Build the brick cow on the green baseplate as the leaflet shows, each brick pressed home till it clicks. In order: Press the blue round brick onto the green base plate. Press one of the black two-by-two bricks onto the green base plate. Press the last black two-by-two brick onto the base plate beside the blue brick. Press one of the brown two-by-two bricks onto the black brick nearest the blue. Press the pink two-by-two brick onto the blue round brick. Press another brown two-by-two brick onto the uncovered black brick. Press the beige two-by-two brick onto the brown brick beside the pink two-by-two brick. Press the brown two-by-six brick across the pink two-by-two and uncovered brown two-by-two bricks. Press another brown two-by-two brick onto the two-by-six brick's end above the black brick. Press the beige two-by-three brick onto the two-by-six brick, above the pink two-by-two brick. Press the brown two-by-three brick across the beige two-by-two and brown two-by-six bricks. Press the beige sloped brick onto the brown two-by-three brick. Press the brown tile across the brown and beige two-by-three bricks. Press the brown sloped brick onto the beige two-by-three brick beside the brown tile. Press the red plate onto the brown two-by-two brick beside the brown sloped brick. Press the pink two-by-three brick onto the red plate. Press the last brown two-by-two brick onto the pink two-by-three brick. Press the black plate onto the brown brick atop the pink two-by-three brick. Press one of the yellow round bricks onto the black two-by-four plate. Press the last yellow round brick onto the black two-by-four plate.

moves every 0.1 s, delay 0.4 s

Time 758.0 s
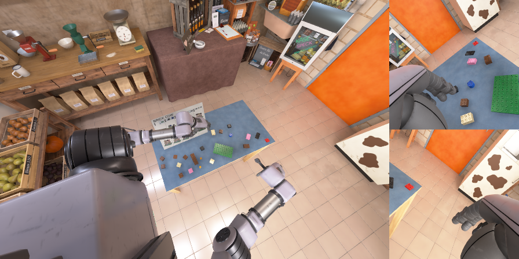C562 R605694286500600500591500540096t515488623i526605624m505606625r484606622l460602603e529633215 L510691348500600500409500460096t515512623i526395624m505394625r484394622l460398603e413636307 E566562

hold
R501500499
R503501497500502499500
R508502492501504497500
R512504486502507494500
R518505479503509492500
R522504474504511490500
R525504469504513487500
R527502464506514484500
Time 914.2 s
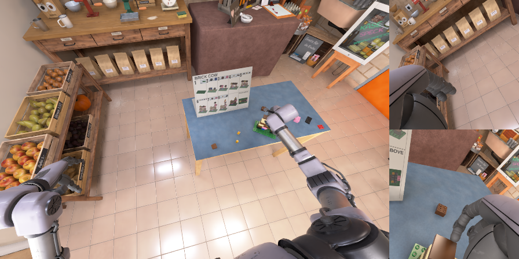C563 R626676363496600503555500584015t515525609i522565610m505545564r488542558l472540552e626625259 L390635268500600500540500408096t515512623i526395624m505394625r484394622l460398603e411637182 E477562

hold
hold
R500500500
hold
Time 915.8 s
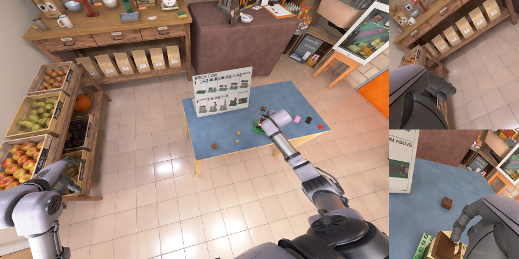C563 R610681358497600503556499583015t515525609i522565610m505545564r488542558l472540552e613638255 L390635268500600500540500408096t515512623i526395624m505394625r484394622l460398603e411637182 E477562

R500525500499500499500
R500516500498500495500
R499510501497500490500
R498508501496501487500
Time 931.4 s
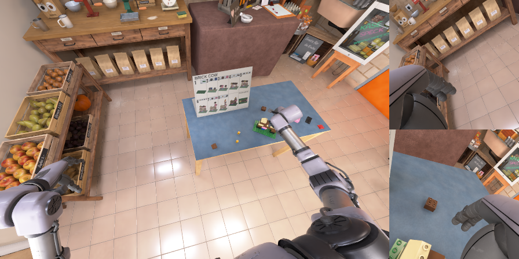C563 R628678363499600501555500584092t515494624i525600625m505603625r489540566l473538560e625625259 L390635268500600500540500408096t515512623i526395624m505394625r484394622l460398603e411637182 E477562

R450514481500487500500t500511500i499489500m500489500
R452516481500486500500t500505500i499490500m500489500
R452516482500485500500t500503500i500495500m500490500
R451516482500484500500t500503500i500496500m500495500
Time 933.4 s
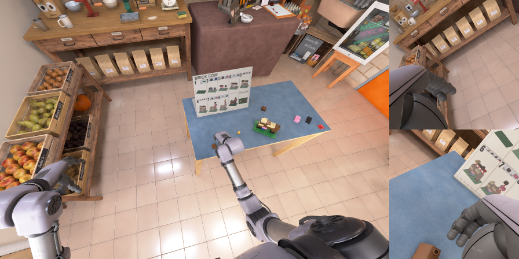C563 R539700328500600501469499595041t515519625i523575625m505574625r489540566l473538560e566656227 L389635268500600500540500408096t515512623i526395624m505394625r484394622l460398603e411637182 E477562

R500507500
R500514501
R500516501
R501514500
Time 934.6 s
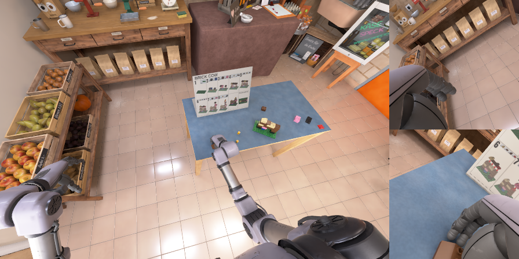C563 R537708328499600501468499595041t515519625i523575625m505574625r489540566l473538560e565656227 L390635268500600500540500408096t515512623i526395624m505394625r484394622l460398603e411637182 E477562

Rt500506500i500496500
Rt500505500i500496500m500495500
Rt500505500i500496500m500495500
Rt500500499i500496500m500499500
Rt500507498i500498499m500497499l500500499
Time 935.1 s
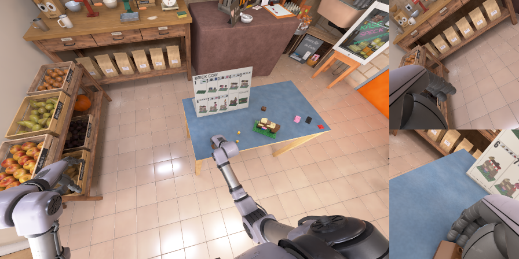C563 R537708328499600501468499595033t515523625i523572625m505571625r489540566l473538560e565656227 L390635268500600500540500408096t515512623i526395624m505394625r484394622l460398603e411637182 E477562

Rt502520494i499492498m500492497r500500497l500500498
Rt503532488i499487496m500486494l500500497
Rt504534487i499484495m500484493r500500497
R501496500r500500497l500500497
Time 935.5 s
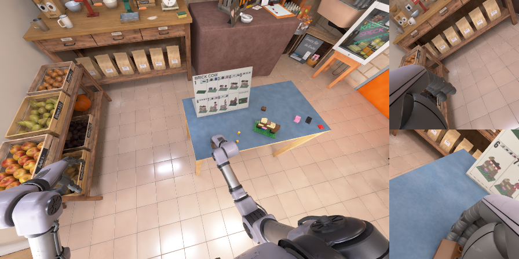C563 R537708328499600501468499595030t515524625i522569625m505569626r489540566l473538560e565656227 L390635268500600500540500408096t515512623i526395624m505394625r484394622l460398603e411637182 E477562

R501488500t504531488m500483493r500500497
R504477499500503500500l500500498
R507468498500509500500t504532487r500500497l500500498
R511461497500517500500
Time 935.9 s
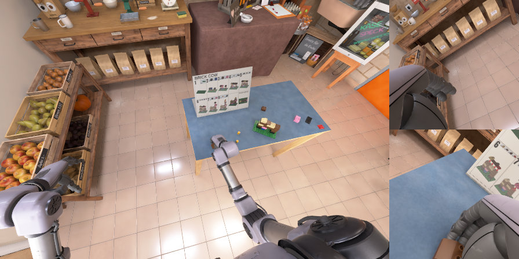C563 R537708328499600500468499595026t515528624i522569625m505568625r489540563l473538557e565656227 L390635268500600500540500408096t515512623i526395624m505394625r484394622l460398603e411637182 E477562

R515457497499526500500r500501497l500501498
R516458497499530500500
R516460497500529500500
R514467497500522499500r500501498l500501498
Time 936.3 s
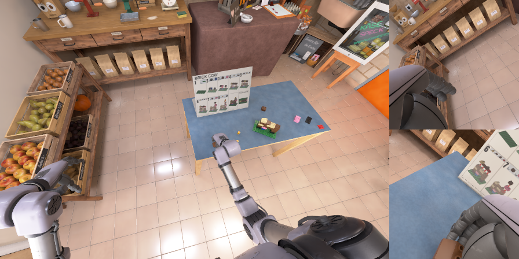C563 R539698327499600501477499597026t515528624i522569625m505568625r489540560l473538554e564656225 L390635268500600500540500408096t515512623i526395624m505394625r484394622l460398603e411637182 E477562

R511476498500514499500
R507485499500508499500
hold
R500499500
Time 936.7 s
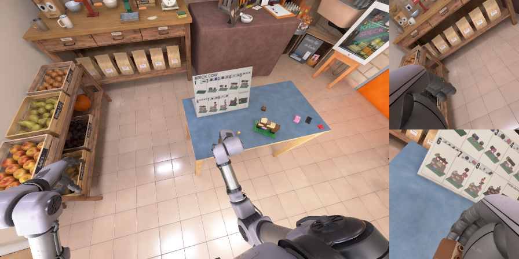C563 R546681326499600501516499599026t515528624i522569625m505568625r488541557l473538553e558655225 L390635268500600500540500408096t515512623i526395624m505394625r484394622l460398603e411637182 E477562

R500500500499500500500
hold
hold
B501497499
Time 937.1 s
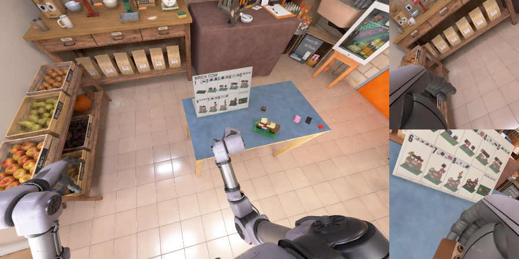C563 R548675325500600501526499597026t515528624i522569625m505568625r488542556l472539551e557655227 L390635268500600500540500408096t515512623i526395624m505394625r484394622l460398603e411637182 E477562

B502489497
B505478493
B507467489
B510457486
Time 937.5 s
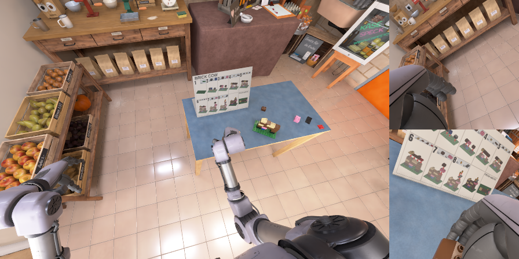C563 R548675325500600500526500597026t515528624i522569625m505568625r488542556l472539551e557655227 L390635268500600500540500408096t515512623i526395624m505394625r484394622l460398603e411637182 E477562

B512449484
B513442482
B514437480
B514433479
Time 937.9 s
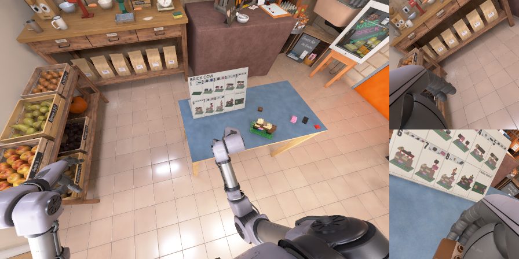C563 R552672328500600500527500596026t515528624i522569625m505568625r488542556l472539551e562652231 L393631273500600500539500408096t515512623i526395624m505394625r484394622l460398603e415633189 E477562

B515432478
B514434479
B514438480
B512446483
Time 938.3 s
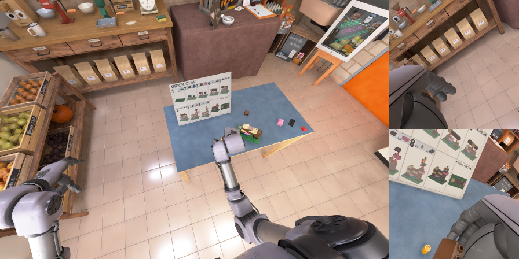C562 R550671328500600500529500596026t515528624i522569625m505568625r488542556l472539551e559651232 L390631276500600500537500407096t515512623i526395624m505394625r484394622l460398603e412632192 E477562

B510453485
B508462488
B507472491
B504483494
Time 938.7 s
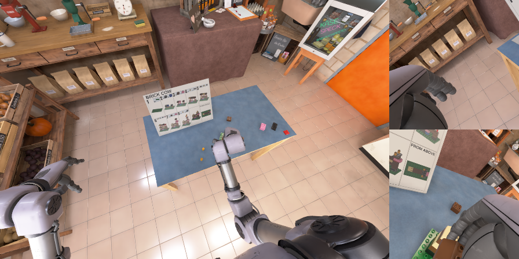C562 R556673330500600500528500596026t515528624i522569625m505568625r488542556l472539551e564653233 L396633277500600500538500407096t515512623i526395624m505394625r484394622l460398603e417635193 E477562

hold
hold
hold
hold
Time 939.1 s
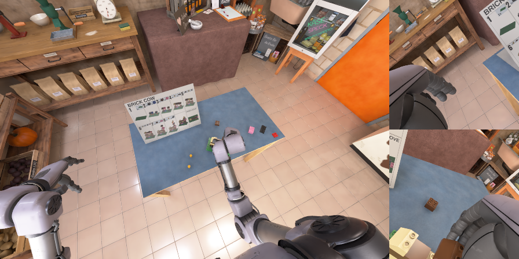C562 R552677322500600500527500596026t515528624i522569625m505568625r488542556l472539551e559657224 L392637268500600500538500408096t515512623i526395624m505394625r484394622l460398603e412639182 E477562

hold
R500500500
hold
hold
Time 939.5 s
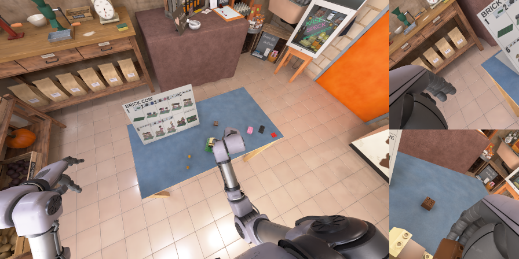C562 R544675327500600500527500596026t515528624i522569625m505568625r488542556l472539551e552655229 L385634271500600500539500408096t515512623i526395624m505394625r484394622l460398603e405636185 E477562

R501505500
R501512499t505531488r500501500l500501500
R501518499
R501520499
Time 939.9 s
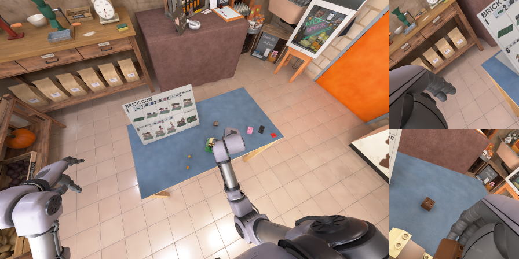C562 R544675327500600500527500596026t515528624i522569625m505568625r488542556l472539551e552655229 L385635272500600500539500408096t515512623i526395624m505394625r484394622l460398603e406636185 E477562

R500518500
R500513500
R500507500
hold
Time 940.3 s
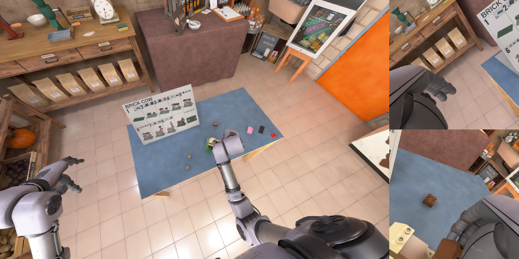C562 R545681327500600500527500596026t516528624i522569625m505568625r488543556l472540551e554655226 L385635272500600500539500408096t515512623i526395624m505394625r484394622l460398603e405636185 E477562

hold
hold
hold
hold
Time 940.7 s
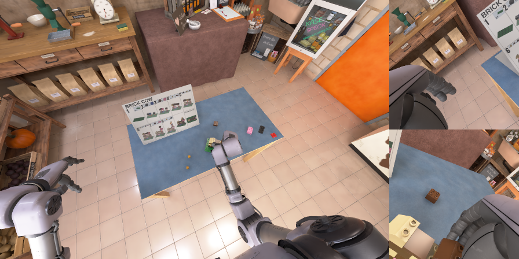C562 R545685327500600500527500596026t516528624i522569625m505568625r488543556l472540551e555655226 L385635272500600500539500408096t515512623i526395624m505394625r484394622l460398603e405636185 E477562

R499500500
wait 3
R498500499500499500500
R496500498500497501500
R496501498500497501500
hold
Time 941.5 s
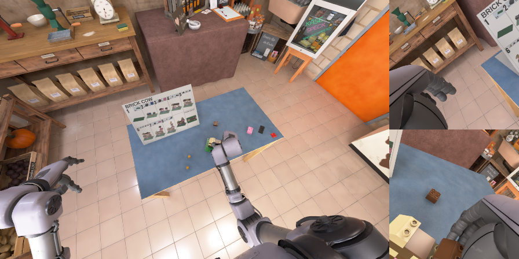C562 R545685327500600500527500596026t516528624i522569625m505568625r488543556l472540551e555655225 L385635272500600500539500408096t515512623i526395624m505394625r484394622l460398603e405636185 E477562

R499501500500499500500
R499502500t503531488
R499503500
R499503499
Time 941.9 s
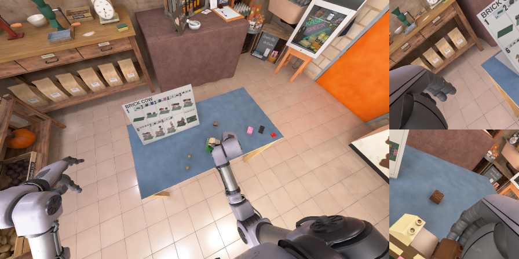C562 R543685326499600500524500597026t516528624i522569625m505568625r488543556l472540551e554655225 L385635272500600500539500408096t515512623i526395624m505394625r484394622l460398603e405636185 E477562

hold
hold
R500501500
R501501502
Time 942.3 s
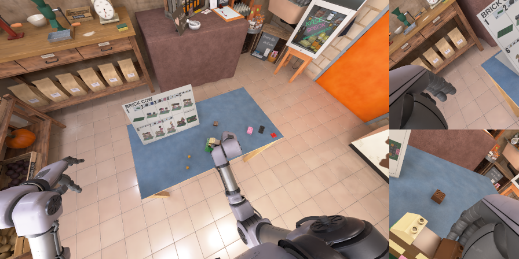C562 R543686326499600500523500597026t515528624i522569625m505568625r488543556l472540551e554655224 L385635272500600500539500408096t515512623i526395624m505394625r484394622l460398603e405636185 E477562

hold
R500501501
R500503499
R500505498
R500507498
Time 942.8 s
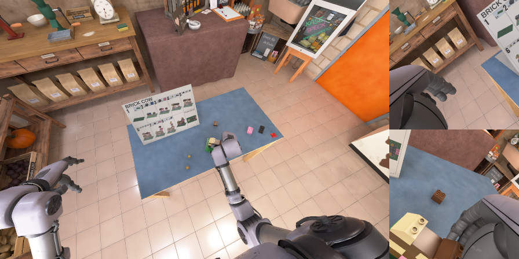C562 R543686326499600500523500597026t515528624i522568625m505568625r488543556l472540551e554655225 L385635272500600500539500408096t515512623i526395624m505394625r484394622l460398603e405636185 E477562

R500509497500500500500
hold
hold
R500504498
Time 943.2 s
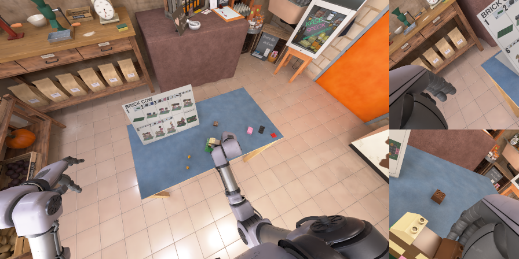C561 R543687326499600500523500597026t515528624i522568625m505568625r488543556l472540551e554655224 L385635272500600500539500408096t515512623i526395624m505394625r484394622l460398603e405636185 E477562

R500502498
hold
R500502499
R500502499
hold
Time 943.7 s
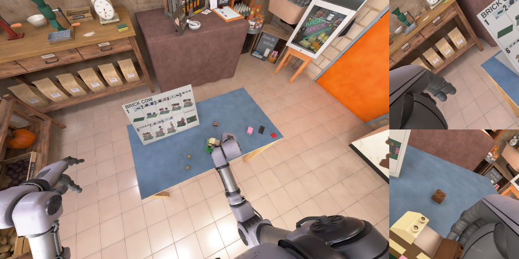C561 R543687326499600501523499597026t515528624i522568625m505568625r488543556l472540551e554655224 L385635272500600500539500408096t515512623i526395624m505394625r484394622l460398603e406636185 E477562

Rt502524492i499488497m500488495
R500501499t501508498i500496499m500496499
Rt500499500i500501500m500500501
Rm500501500
R500500500t500499500i500501500
R500499500m500501499
R500496500t500498500i500503500m500502500
R500492500t500492500i501507500m500507500r500499503l500499502
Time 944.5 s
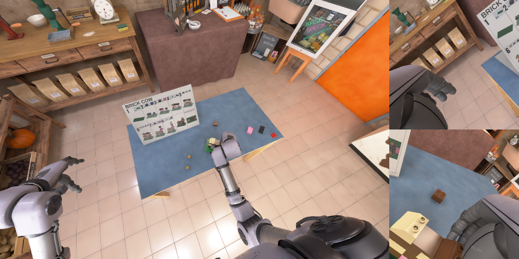C561 R543687326499600501523500597030t515526624i523570625m505570625r488543556l472540551e554655224 L385635272500600500539500408096t515512623i526395624m505394625r484394622l460398603e405636185 E477562

R500488500i501507500m500506500r500499505l501498505
R500483500t500495500i500504500m500503500r500499505l501498506
R500480500i500500501r500499505l500499505
R500480500i500498500r500499505l500500504
R500481500499500499500r500499504l500500502
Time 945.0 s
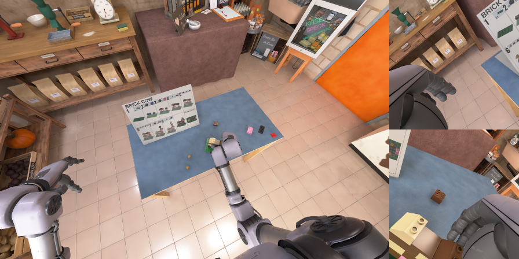C562 R543685326499600500523500597038t515521624i523575625m505574625r488542557l472540552e554655225 L385634272500600500539500408096t515512623i526395624m505394625r484394622l460398603e405636185 E477562

R500488500r500499503
hold
hold
hold
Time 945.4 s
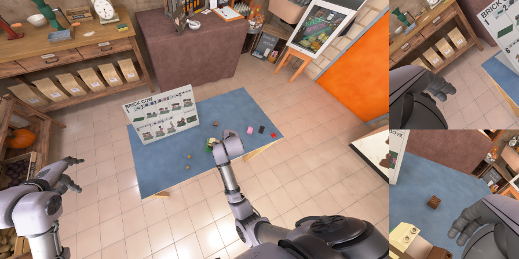C562 R543677326499600500523500597043t515518624i523576625m505575625r489541564l473538559e552655227 L385635272500600500539500408096t515512623i526395624m505394625r484394622l460398603e405636185 E477562

R499500500
Rt500497501i500504502m500496498
Rt500488502i501514503m500481487
Rt500478500i502520501m500473471l500500501
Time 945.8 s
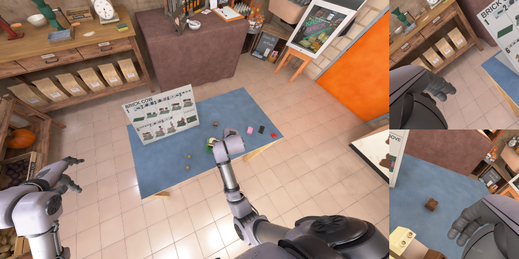C562 R543675326500600500523500597043t515518624i523575625m505575625r489540566l473538559e551655227 L385635271500600500539500408096t515512623i526395624m505394625r484394622l460398603e405636185 E477562

Rt500475499i502523498m500474456
Rt500480497i502516497m500486467
hold
Rm500498493
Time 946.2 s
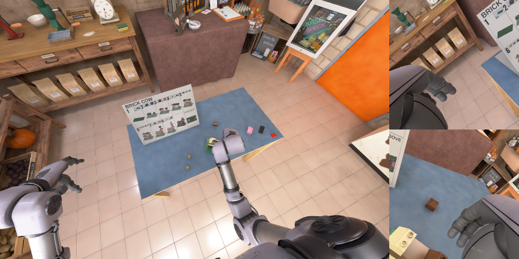C562 R543675326500600500523500597048t515511626i524585628m505563618r489540566l473538559e551654227 L385635272500600500539500408096t515512623i526395624m505394625r484394622l460398603e405636185 E477562

Rm500500495
R502500500t500502501i500498501
R508502502500501500500t500505501i499495500
R517505504500503500500t500508501i499492500
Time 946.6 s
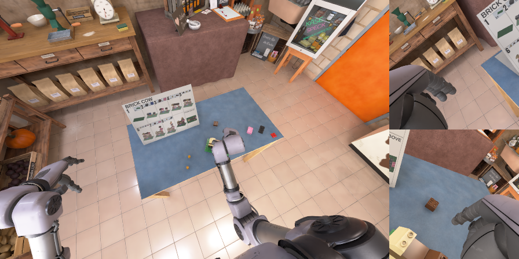C562 R543675326500600500523500597070t515488623i526603625m505543579r489540566l473538560e551654227 L385635272500600500539500408096t515512623i526395624m505394625r484394622l460398603e405636185 E477562

R528508507500506500500t500511501i499490500
R537511509500509500500t500512501i499490498
R545513511500513500500i499490493
R550514512500515500500i499490489
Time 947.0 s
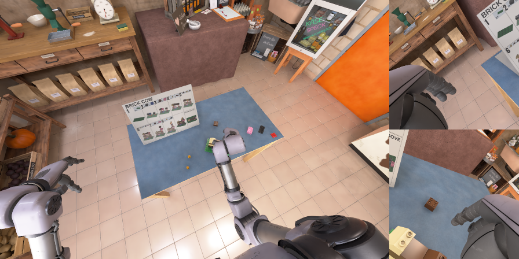C562 R545675326500600500524500597066t515490624i525599626m505543575r489540566l473538560e556655228 L385634272500600500539500408096t515512623i526395624m505394625r484394622l460398603e405636185 E477562

R551515512500517499500t500501496i500490486
R551515512500519499500t500505492i499491490
R549515512500520500500t500508489i500496495
R550514512501520500500t500510486i500497499
